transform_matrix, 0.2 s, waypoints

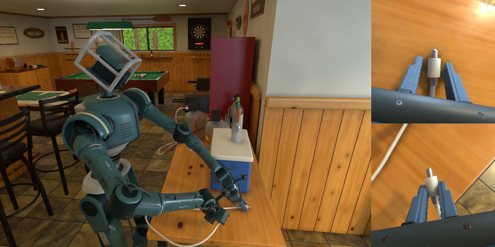R 557 -129 868, 27 45 -85, 86 -52 0, 17. L 665 46 816, 56 7 -83, 12 -99 0, 34. Base. Camera 578 -902 1605, -20 91 -36, 98 21 -1
right matrix: 0.438 0.856 0.273 0.557 0.731 -0.516 0.447 -0.129 0.524 0.004 -0.852 0.868; gripper: 0.017
left matrix: 0.822 0.121 0.557 0.665 0.101 -0.993 0.067 0.046 0.561 0.001 -0.828 0.816; gripper: 0.034
base: 0.000 0.000 0.000

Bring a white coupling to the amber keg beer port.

right matrix: 0.439 0.857 0.271 0.558 0.731 -0.516 0.446 -0.129 0.522 0.002 -0.853 0.867; gripper: 0.000
left matrix: 0.822 0.120 0.557 0.666 0.100 -0.993 0.066 0.047 0.561 0.002 -0.828 0.811; gripper: 0.033
